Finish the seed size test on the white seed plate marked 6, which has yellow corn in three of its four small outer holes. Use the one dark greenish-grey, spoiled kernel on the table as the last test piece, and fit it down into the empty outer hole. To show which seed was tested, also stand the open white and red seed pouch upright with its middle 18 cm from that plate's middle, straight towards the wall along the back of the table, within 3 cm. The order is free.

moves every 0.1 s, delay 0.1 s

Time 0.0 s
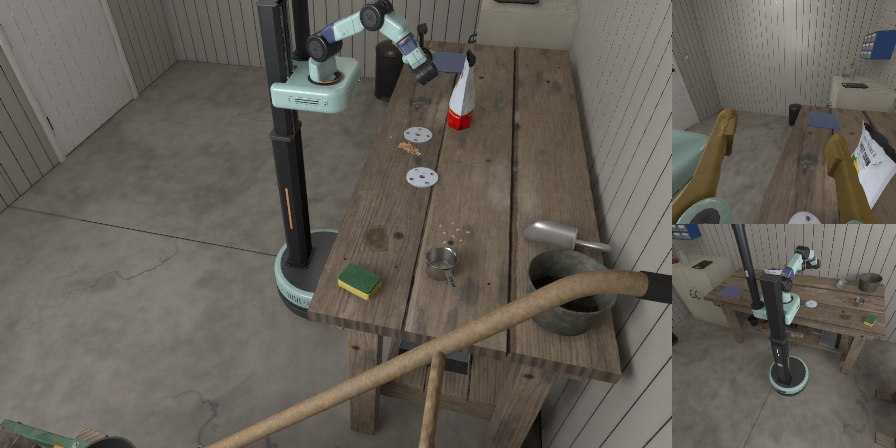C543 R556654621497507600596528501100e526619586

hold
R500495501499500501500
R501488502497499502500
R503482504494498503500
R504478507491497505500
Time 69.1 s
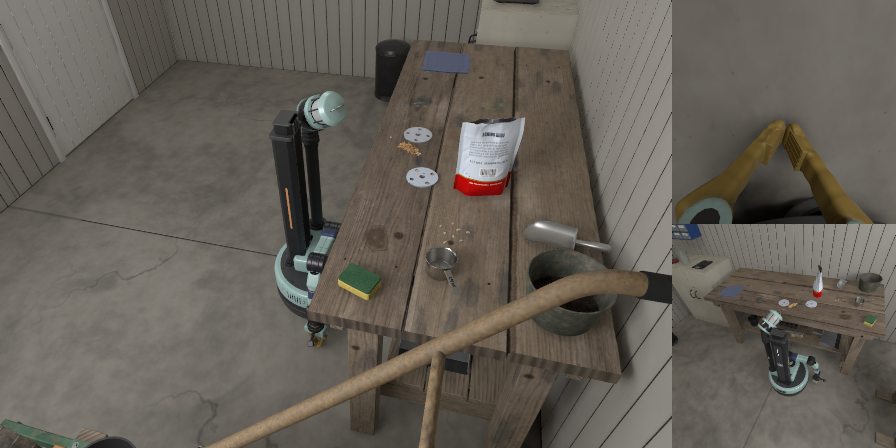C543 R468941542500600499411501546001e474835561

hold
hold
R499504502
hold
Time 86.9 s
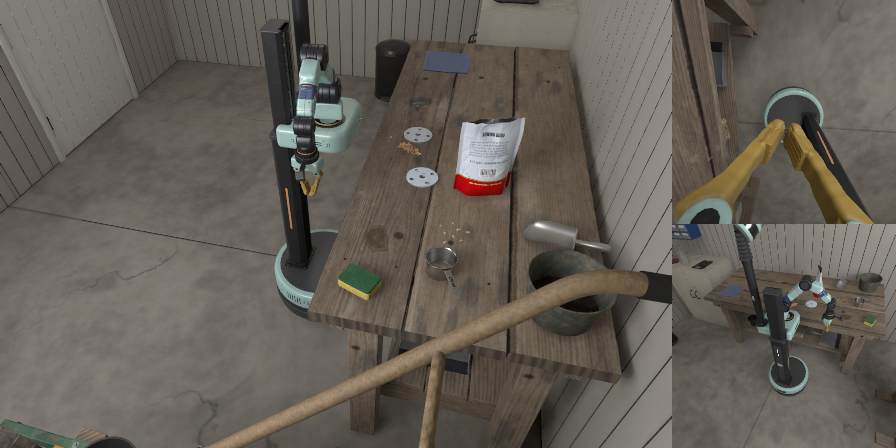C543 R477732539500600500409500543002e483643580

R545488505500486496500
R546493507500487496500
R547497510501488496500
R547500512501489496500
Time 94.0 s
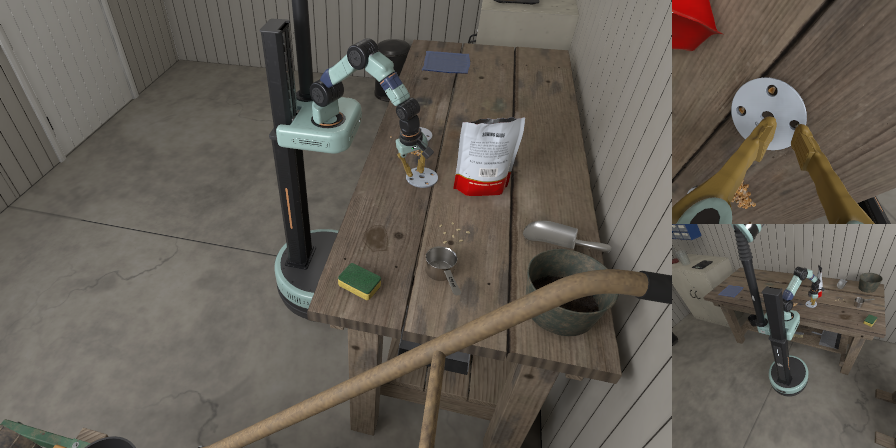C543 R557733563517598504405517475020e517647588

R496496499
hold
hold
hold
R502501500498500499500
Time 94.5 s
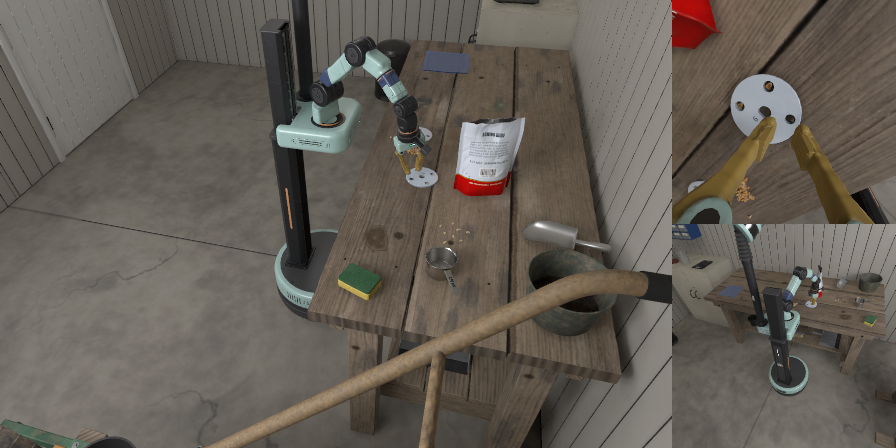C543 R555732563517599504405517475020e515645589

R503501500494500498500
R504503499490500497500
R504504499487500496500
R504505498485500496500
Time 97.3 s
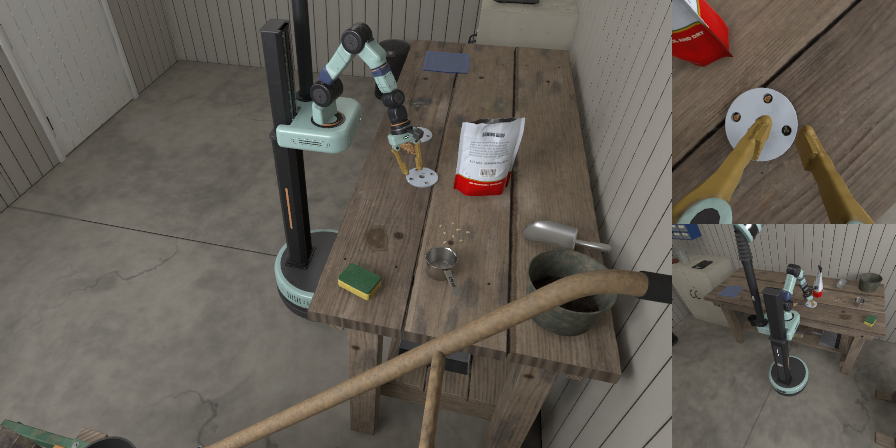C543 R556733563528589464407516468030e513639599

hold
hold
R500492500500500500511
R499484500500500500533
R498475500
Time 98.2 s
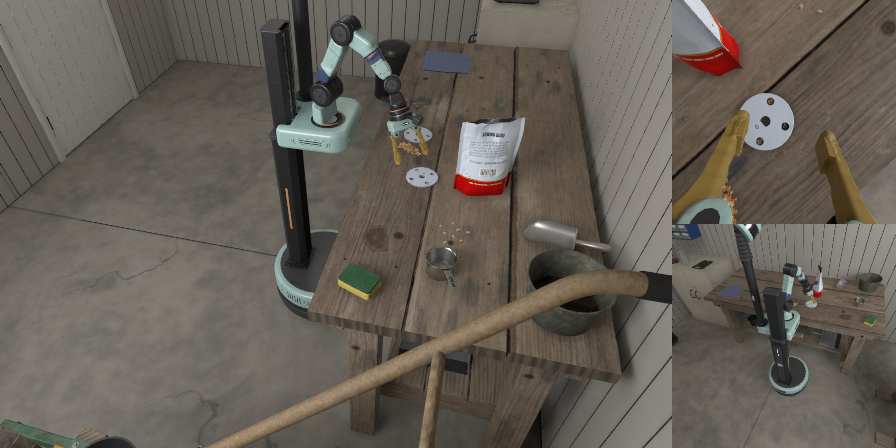C543 R554719563528589464407516468082e503635604

R495484501500500500500
R497492500
hold
hold
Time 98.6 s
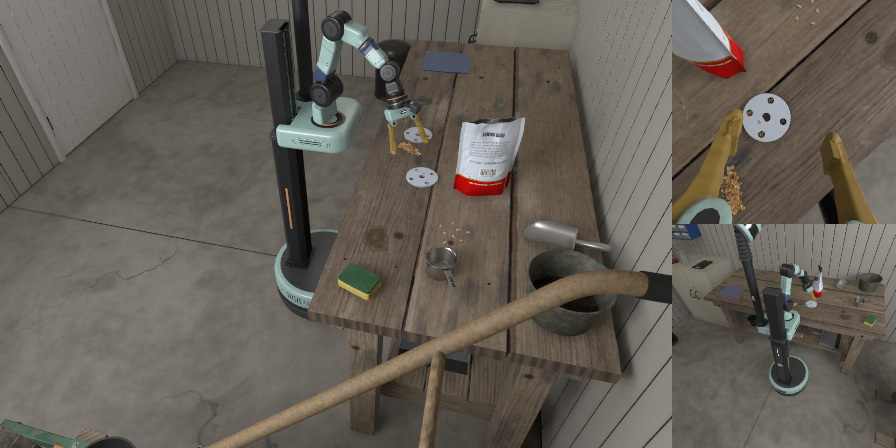C543 R552711564528589464407516468089e498633607

R501500499
hold
hold
hold
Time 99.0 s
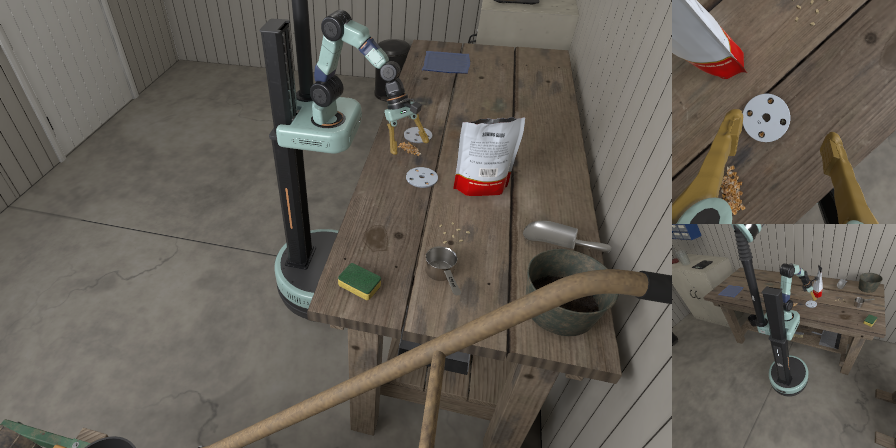C543 R552711564527589464407516468089e498633607

hold
hold
hold
hold
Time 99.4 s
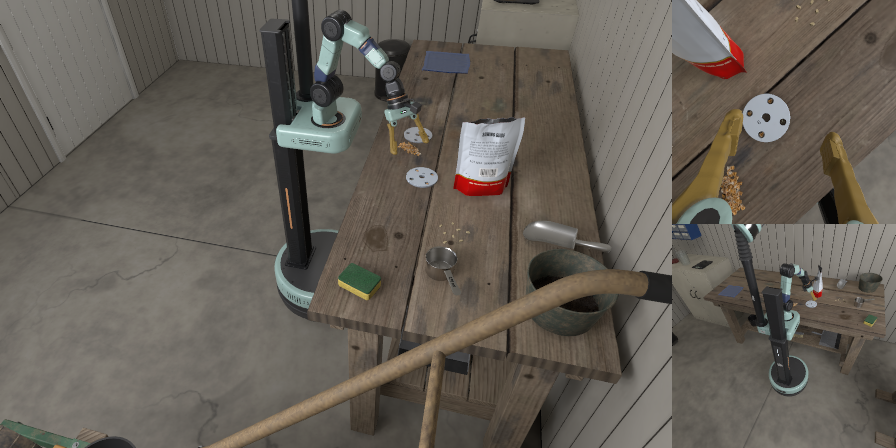C543 R552711564527589464407516468089e498633607

hold
hold
hold
hold
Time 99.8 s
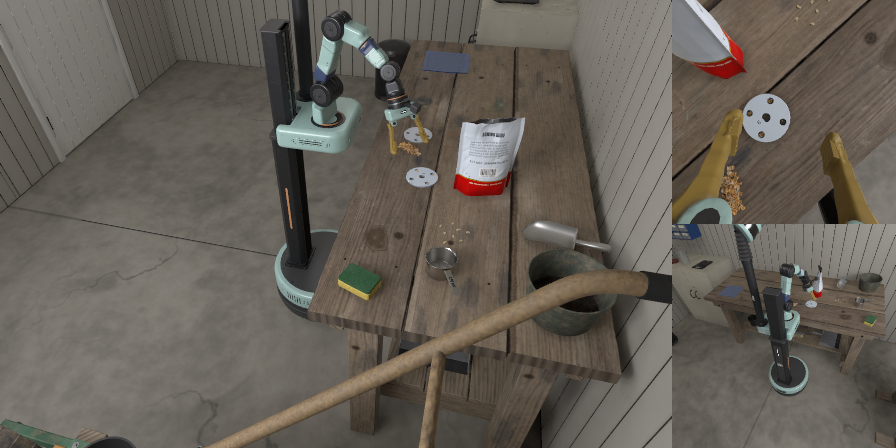C543 R552711564527589464407516468089e498633607

done
